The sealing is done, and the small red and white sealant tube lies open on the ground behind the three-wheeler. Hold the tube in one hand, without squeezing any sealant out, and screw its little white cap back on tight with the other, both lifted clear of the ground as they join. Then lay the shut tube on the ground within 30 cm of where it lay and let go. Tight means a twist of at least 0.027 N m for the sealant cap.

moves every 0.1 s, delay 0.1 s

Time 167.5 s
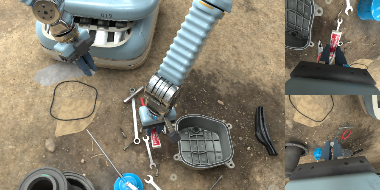C557 R456662374531593483561493579013e387548403 L503688337490599502405491471021e539571382

L469492526506480513500
L469492525507480513500
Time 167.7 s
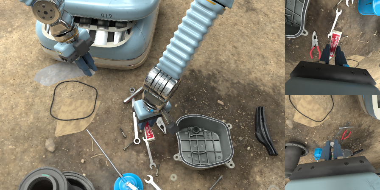C557 R456662374531593483561493579013e387548403 L497686343481598503410484458021e540569384

L469492525508480513500
L469491526509481513500
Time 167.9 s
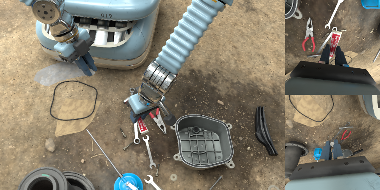C557 R456662374531593483561493579013e387548403 L492685346474597504416480449021e542569385

L469490526509482513500
L470491526510483512500
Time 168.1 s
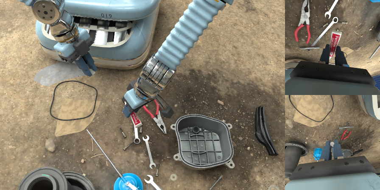C557 R456662374531593483561493579013e387548403 L484684352463593506429476434021e544569386

L471491525510484511500e514511505
L472489523509486510500
